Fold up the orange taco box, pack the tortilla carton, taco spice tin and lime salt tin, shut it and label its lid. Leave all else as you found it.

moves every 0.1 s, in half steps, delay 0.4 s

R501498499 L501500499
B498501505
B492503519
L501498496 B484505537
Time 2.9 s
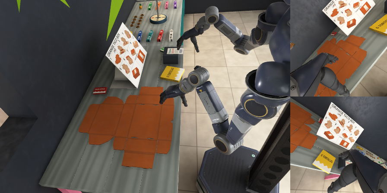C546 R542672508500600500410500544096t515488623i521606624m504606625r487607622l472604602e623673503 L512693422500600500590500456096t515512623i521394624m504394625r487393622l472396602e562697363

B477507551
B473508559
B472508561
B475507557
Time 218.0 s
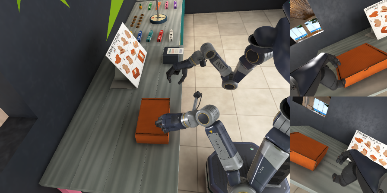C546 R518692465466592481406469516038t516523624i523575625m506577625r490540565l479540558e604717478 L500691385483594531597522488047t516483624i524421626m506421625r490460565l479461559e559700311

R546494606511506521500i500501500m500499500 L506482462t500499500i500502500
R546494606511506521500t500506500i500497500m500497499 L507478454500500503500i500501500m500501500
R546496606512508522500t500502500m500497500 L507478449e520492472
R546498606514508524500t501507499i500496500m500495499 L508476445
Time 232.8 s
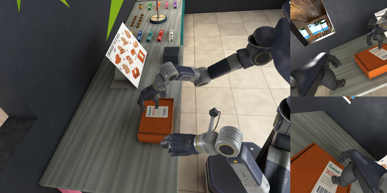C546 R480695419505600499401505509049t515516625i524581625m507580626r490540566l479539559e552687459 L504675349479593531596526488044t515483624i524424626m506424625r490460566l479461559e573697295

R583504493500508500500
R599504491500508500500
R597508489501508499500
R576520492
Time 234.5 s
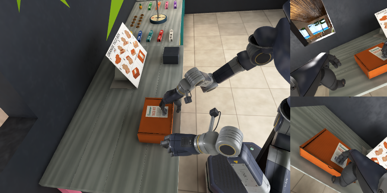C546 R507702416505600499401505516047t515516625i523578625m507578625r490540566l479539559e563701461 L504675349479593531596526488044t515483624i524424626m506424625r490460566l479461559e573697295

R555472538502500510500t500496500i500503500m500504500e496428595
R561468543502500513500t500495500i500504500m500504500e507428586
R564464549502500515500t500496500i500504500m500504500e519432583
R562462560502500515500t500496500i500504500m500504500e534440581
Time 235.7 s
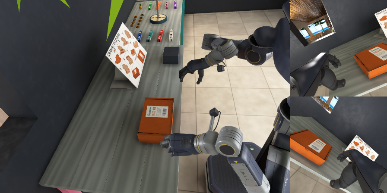C546 R535678447475597504405475516072t515503625i523590626m507590625r490540566l479539559e579665513 L504675349479593531596526488044t515483624i524424626m506424625r490460566l479461559e573697295

hold
hold
hold
hold
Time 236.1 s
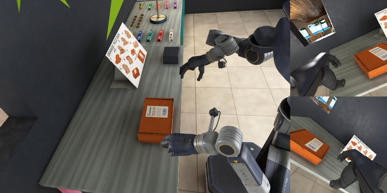C546 R536677449474597505405474516072t515503625i523590626m507590625r490540566l479539559e583663515 L504675349479593531596526488044t515483624i524424626m506424625r490460566l479461559e573696295

hold
hold
hold
hold
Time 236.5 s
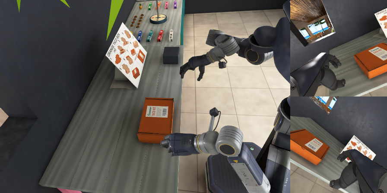C546 R536677449474596505405474516072t515503625i523590626m507590625r490540566l479539559e583663515 L504675349479593531596526488044t515483624i524424626m506424625r490460566l479461559e573697295

hold
hold
hold
hold
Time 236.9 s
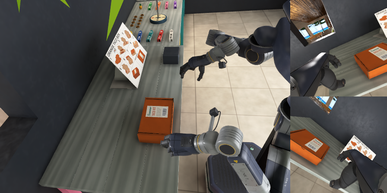C546 R536677449474596505405474516072t515503625i523590626m507590625r490540566l479539559e583663515 L504675349479593531596526488044t515483624i524424626m506424625r490460566l479461559e573696295

hold
hold
hold
hold
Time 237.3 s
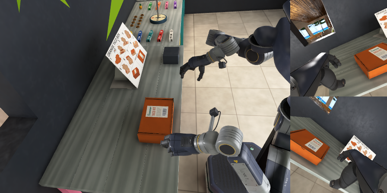C546 R536677449474596505405474516072t515503625i523590626m507590625r490540566l479539559e583663515 L504675349479593531596526488044t515483624i524424626m506424625r490460566l479461559e573696295

done
